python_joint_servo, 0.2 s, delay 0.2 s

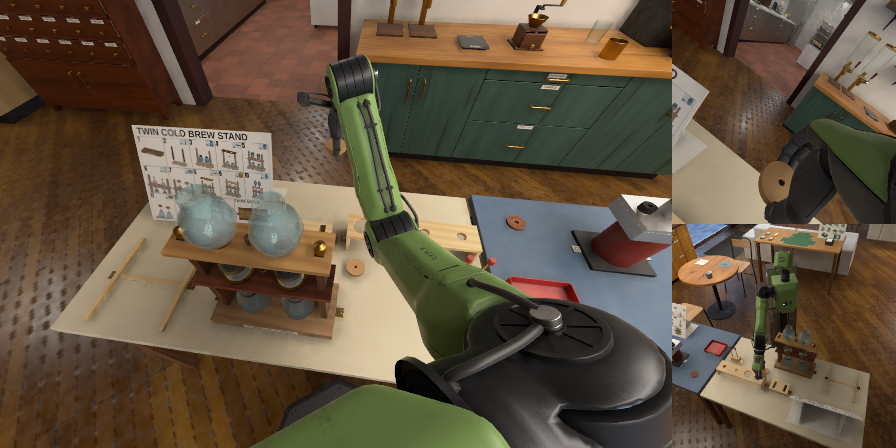R joints 47 13 96 -108 20, 632 -273 289, 1 4 -100, 90 -44 -1, 46, tips 15 14 124, 24 76 125, 6 76 125, -10 43 56. Torso joints 667. Base. Head -25 52. Camera 121 -32 685, 56 -26 -79, -42 -91 0
arm.servo_j([0.824, 0.235, 1.669, -1.885, 0.343])
arm.gripper.move(0.046)
arm.move_thumb(0.015, 0.014, 0.124)
arm.move_index(0.024, 0.076, 0.125)
arm.move_middle(0.006, 0.076, 0.125)
arm.move_ring(-0.010, 0.043, 0.056)
torso.move(0.667)
base.move(0.000, 0.000, 0.000)
head.move(-0.437, 0.908)

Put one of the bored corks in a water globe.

arm.servo_j([0.824, 0.234, 1.670, -1.885, 0.344])
arm.gripper.move(0.032)
arm.move_thumb(0.016, 0.028, 0.123)
arm.move_index(0.024, 0.070, 0.124)
arm.move_middle(0.007, 0.069, 0.124)
base.move(-0.103, -0.003, 0.058)
